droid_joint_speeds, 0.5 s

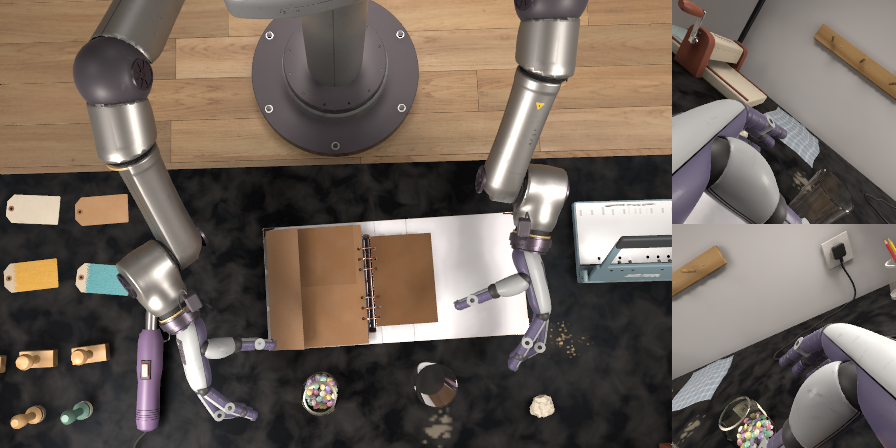R joints 22 54 80 -61 -30 95, 766 -367 111, 50 73 -46, 83 -56 2, 98, tips 17 -6 137, 28 108 138, 6 108 138, -17 109 134. L joints -8 69 71 -24 -29 75, 810 19 109, 41 -86 -31, -91 -42 -2, 106, tips 17 12 136, 28 -115 137, 6 -116 138, -18 -116 134. Camera 668 -194 1076, -11 3 -99, 30 95 -1

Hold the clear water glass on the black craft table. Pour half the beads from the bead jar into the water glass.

[0.00, 0.04, -0.03, 0.05, -0.04, 0.02, 0.07, 0.000, 0.000, 0.000, 0.000, 0.000, 0.000, 0.000, 0.000, 0.000, 0.000, 0.000, 0.000, 0.02, 0.07, -0.06, -0.10, -0.05, 0.13, 0.00, 0.000, 0.000, 0.000, 0.000, 0.000, 0.000, 0.000, 0.000, 0.000, 0.000, 0.000, 0.000]
